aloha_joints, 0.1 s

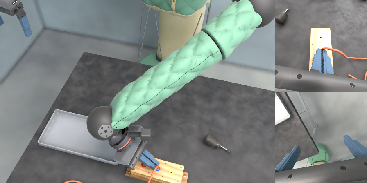R joints 111 45 -97 92 -75 97 -133, 829 -258 271, 0 0 -100, 0 -100 0, 110. L joints 109 21 -131 68 -90 97 -54, 962 312 70, -9 67 -74, 99 0 -12, 3. Torso joints 569. Camera 1267 424 824, -55 -29 -79, -46 89 -1
[1.896, 0.369, -2.287, 1.192, -1.563, 1.699, -0.934, 0.02, 1.945, 0.779, -1.696, 1.607, -1.307, 1.696, -2.313, 1.00, 0.569]

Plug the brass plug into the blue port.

[1.900, 0.372, -2.284, 1.195, -1.560, 1.699, -0.936, 0.00, 1.947, 0.781, -1.696, 1.610, -1.307, 1.696, -2.312, 1.00, 0.570]
